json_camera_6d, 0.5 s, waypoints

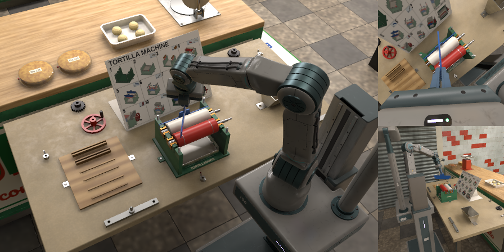R -14 -78 1337, -1 37 93, 99 11 -3, 3. Base. Camera 2103, 4 -64 -76
{"arm": {"position": [-0.014, -0.078, 1.337], "rotation": [0.110, -0.922, 0.370, 0.994, 0.107, -0.030], "gripper": 0.003}, "base": [0.000, 0.000, 0.000]}

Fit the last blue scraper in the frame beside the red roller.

{"arm": {"position": [0.030, -0.074, 1.336], "rotation": [0.461, -0.830, 0.314, 0.881, 0.386, -0.275], "gripper": 0.000}, "base": [0.000, 0.000, 0.000]}
